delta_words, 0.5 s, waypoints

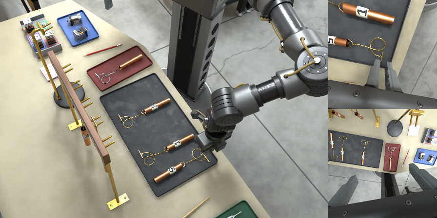R -169 595 719, 0 100 0, -81 0 59, 110. L 195 1006 457, 0 100 0, 86 0 51, 13. Base. Camera 1080, 4 85 52, 100 -4 0

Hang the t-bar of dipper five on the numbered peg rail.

R right 1 away 1 tipaway 0 L down 6 away 1 tipaway 0 B500500500
